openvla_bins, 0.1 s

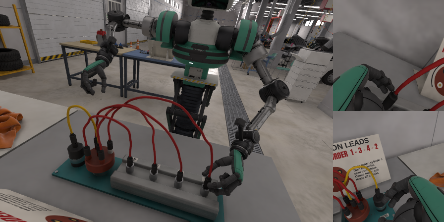R -276 -82 638, 31 95 -8, -80 21 -56, 25, tips 15 27 124, 24 67 126, 6 67 125, -10 40 66, -21 39 60. L 134 214 497, -91 41 4, -19 -49 85, 32, tips 16 -25 124, 24 -69 126, 7 -74 126, -10 -41 63, -21 -39 57. Base. Camera 523, 11 -87 -48

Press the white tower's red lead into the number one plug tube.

128 128 128 128 128 128 66 128 128 128 128 128 128 128 128 128 128 128 128 128 128 128 128 128 128 128 128 128 74 128 127 128 128 130 128 128 128 128 128 128 128 128 128 129 128 128 128
